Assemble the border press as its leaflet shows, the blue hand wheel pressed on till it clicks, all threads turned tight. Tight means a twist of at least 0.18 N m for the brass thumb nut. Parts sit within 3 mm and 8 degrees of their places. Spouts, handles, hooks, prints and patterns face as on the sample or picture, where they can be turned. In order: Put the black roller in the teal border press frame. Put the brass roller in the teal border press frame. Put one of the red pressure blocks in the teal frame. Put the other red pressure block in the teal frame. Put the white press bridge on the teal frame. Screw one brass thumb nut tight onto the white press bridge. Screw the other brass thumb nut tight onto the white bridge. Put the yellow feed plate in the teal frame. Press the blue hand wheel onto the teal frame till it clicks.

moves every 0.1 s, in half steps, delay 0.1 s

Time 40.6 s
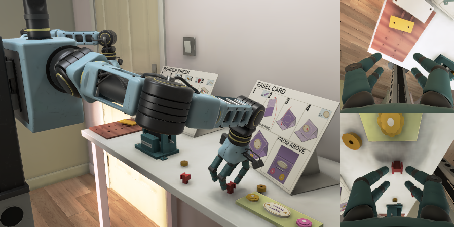C516 R537610465482595525420500441033t519475631i519525631m481525631r481475631e497538396 L435573604500600500590500457064t519540631i519460631m481460631r481540631e359517603

R498498499
Rt500512500i500488500m500488500r500512500
hold
Rt500511500i500488500m500488500r500512500
Rt500507497i500487495m500488495r500512495
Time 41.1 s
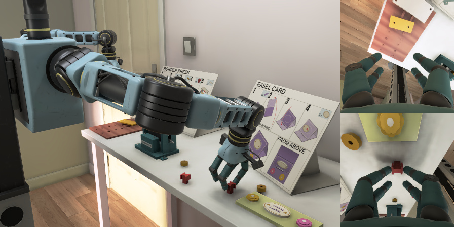C516 R537610464482595525420501441018t519484632i519518632m481516631r481484631e497537396 L435573604500600500590500457064t519540631i519460631m481460631r481540631e359517603

Rt500518490i500470483m500475485r500525485
Rt500525485i500460473m500468477r500532477
Ri500463475m500475482r500525482
Rt500527484i500460471m500473479r500527479
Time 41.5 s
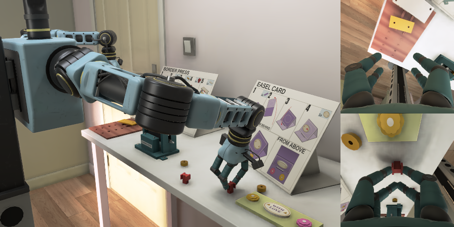C516 R537610464482595525420501441015t519485630i519516631m481505626r481495626e497538396 L435573604500600500590500457064t519540631i519460631m481460631r481540631e359517603

Ri500459470m500472478r500528478
Ri500458469
hold
hold
R498480500
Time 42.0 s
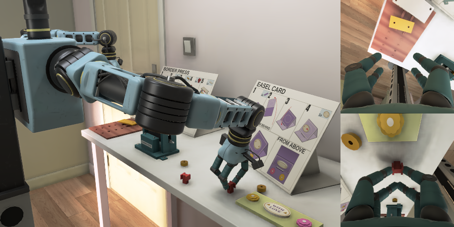C516 R537610464482595525420501441015t519485629i519516631m481505626r481495626e497538396 L435573604500600500590500457064t519540631i519460631m481460631r481540631e359517603

R498460500
R498436499
R498424499
R498426499
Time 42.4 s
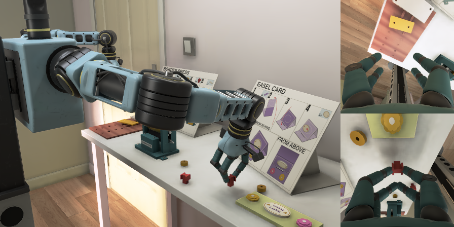C516 R537602464482595525420501441015t519485629i519516631m481505626r481495626e496534395 L435573604500600500590500457064t519540631i519460631m481460631r481540631e359517603

R498440500
R498464499
hold
hold
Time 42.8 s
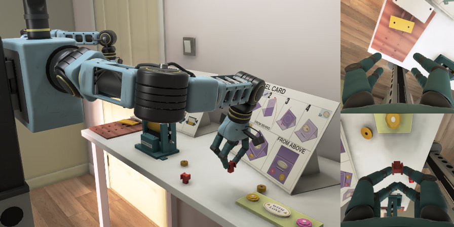C516 R537594464482595525420501441015t519485629i519516631m481505626r481495626e496532394 L435573604500600500590500457064t519540631i519460631m481460631r481540631e359517603

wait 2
R498494500 L498496499
R498484500e502488501 L498484500e504484501
R498466499e502470501 L498466500e504466501
R498448499e500454502 L498448500e504450501
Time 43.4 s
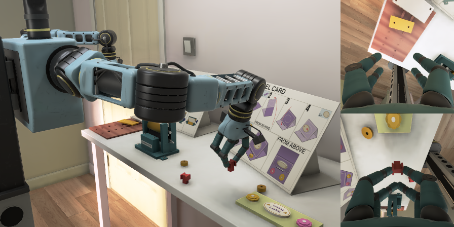C516 R537593465482595525420501441015t519485629i519516631m481505626r481495626e496531394 L435572604500600500590500457064t519540631i519460631m481460631r481540631e359516603

R498434499e500446502 L498434499e502442500
R498432499e502446501 L498434499e502440500
R498440499e502448501 L498440499e502444500
R498446499e502452501 L498446499e504446501
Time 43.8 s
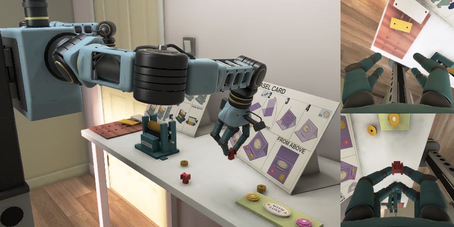C516 R537583464482595525420501441015t519485629i519516631m481505626r481495626e496523394 L435562604500600500590500457064t519540631i519460631m481460631r481540631e359507603

R498448500e502452501 L500448498e504448501
R498448499t500526486i500458468e502450501 L500448498e502448501
R498450499e502450501 L498452499e502448501
R498460499e503454503 L498462499e502450501
